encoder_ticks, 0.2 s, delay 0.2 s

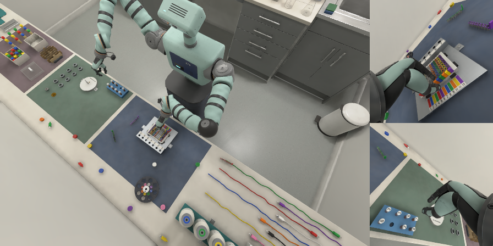R joints 26 134 -27 132 95 -44 78, 398 -404 202, 0 0 -100, 96 -29 0, 8, tips 12 24 105, 13 53 105, 5 36 63. L joints 91 42 -94 125 74 -103 147, 424 49 40, 1 0 -100, -100 -5 -1, 8, tips 13 -25 105, 13 -54 105, 5 -38 58. Torso joints 238. Base. Camera 629 411 1012, -30 -24 -92, -59 81 -2
2348,3576,1735,3548,3132,1547,2930,8,12,24,105,13,53,105,5,36,63,3088,2520,978,3472,2887,879,3722,8,13,-25,105,13,-54,105,5,-38,58,238,0,0,2048

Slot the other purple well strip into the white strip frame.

2348,3576,1734,3548,3132,1548,2930,8,12,25,105,13,53,105,5,36,62,3122,2525,1001,3474,2945,879,3705,9,13,-25,105,12,-54,106,5,-38,61,238,0,0,2048
